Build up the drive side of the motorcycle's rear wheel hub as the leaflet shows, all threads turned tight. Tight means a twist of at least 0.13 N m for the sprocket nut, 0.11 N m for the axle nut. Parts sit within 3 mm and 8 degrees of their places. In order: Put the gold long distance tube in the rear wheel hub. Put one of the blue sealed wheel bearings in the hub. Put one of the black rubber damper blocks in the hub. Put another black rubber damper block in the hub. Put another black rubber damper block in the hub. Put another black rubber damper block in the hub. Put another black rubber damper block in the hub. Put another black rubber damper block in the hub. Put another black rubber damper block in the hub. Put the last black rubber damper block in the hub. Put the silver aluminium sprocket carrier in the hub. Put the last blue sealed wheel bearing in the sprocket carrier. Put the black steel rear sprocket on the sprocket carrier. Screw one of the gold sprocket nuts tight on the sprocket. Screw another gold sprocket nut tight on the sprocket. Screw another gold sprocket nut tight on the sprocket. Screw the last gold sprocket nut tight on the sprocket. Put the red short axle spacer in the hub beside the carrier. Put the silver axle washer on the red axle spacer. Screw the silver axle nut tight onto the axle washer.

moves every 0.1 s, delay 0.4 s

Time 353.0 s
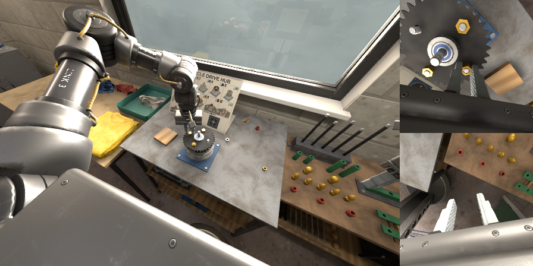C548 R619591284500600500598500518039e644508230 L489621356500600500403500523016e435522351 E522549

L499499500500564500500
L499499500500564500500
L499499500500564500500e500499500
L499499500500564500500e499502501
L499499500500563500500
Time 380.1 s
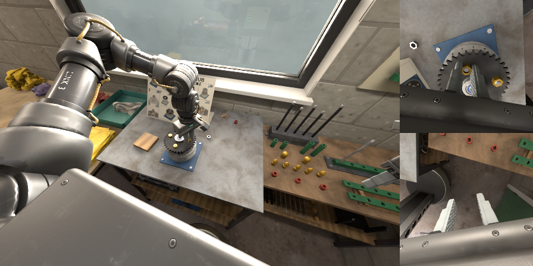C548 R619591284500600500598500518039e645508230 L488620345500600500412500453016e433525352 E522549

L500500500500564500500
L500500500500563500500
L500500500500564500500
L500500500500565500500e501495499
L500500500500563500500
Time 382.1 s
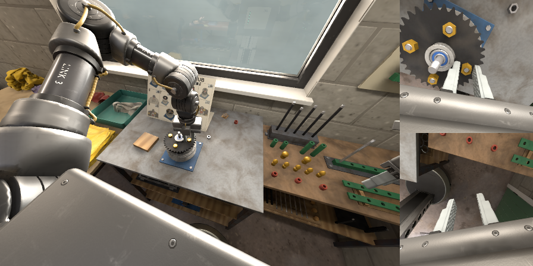C548 R619591284500600500598500518039e644508230 L488620345500600500599500488026e436518350 E522549

L499501500500439500500
L500500500500437500500
L500499500500437500500
L500500500500436500500e500502501
L499500500500435500500
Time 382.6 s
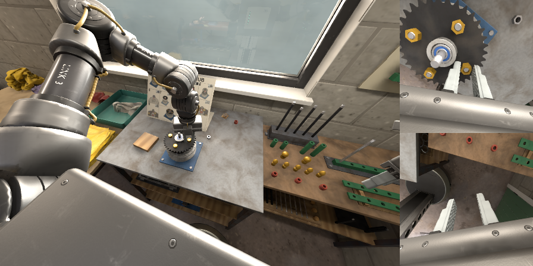C548 R619590284500600500598500518039e644508230 L488620345500600500596500528022e436519350 E522549

L500500500500436500500
L500500499500436500500
L500500500500436500500e498504501
L500500500500436500500
L500500500500436500500
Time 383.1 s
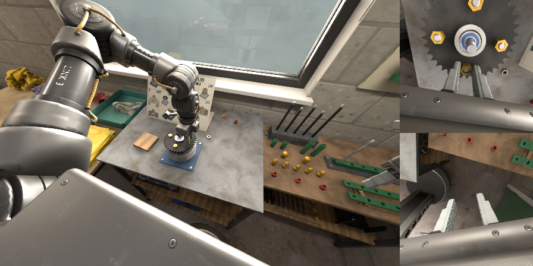C548 R619591284500600500598500518039e644508230 L488620346500600500520500598022e435521351 E522549

L500500499500436500500e499503501
L499500500500437500500
L500500500500435500500
L500500500500436500500
L500500500500435500500e499504501
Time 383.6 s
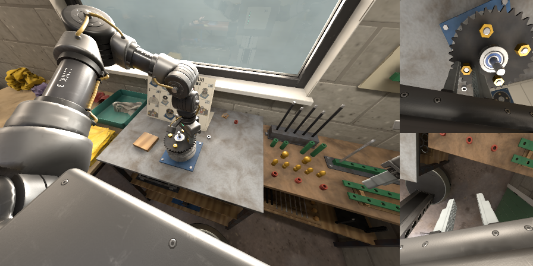C548 R619590284500600500598500518039e644508230 L488620345500600500417500555022e434523351 E522549

L500500500500437500500
L500500500500436500500
L500500499500437500500e499504501
L500500500500436500500
L500500500500435500500e500501500
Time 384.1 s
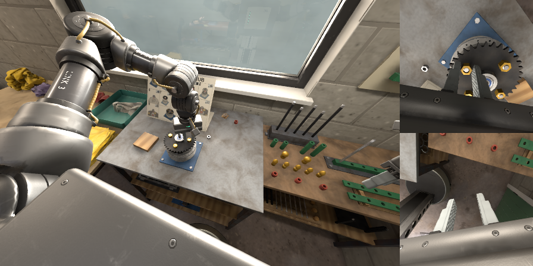C548 R619591284500600500598500518039e645508230 L488620345500600500408500461022e433525352 E522549

L500500500500436500500
L500500500500440500500
L500500500500459500500
L499500500500479500478
hold
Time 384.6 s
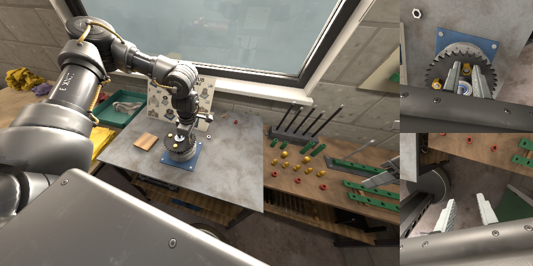C548 R619591284500600500598500518039e644508230 L488620345500600500491500400022e433527352 E522549

hold
hold
hold
hold
hold
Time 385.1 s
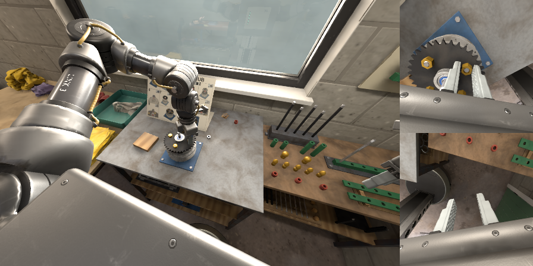C548 R619590284500600500598500518039e644508230 L488620345500600500539500408016e432528353 E522549

hold
L500500500500524500500e502496499
L500500500500548500500
L500500500500562500500
L500500500500564500500e502495499
L500500500500564500500
L500500500500565500500
L500500500500564500500
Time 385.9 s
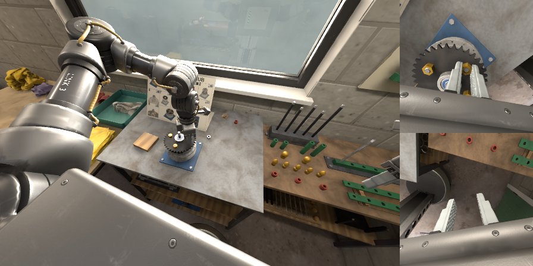C548 R619590284500600500598500518039e644508230 L488620345500600500500500400016e432527352 E522549

L500500500500563500500e504494498
L500500500500564500500
L500500500501564500500
L500500500500564500500
L500500500500564500500e502495499
